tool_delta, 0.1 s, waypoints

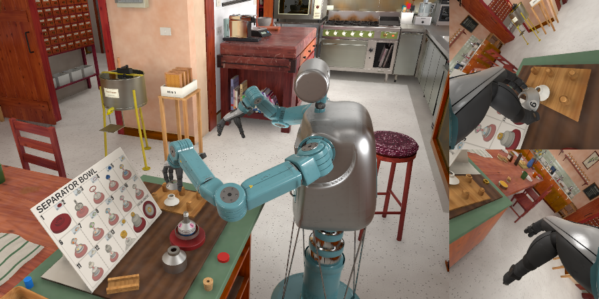R 23 687 1583, 0 100 0, -96 0 29, 96, tips 15 -12 123, 21 106 124, 4 106 125. L -205 736 1217, -1 100 0, 58 0 -82, 59, tips 16 -9 125, 21 -83 126, 4 -83 126. Base. Camera 1697, -1 44 90, 100 1 0

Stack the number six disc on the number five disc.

R500501500500500500500 L484574500500501513486t500494500i500502500m500503500 B500501500
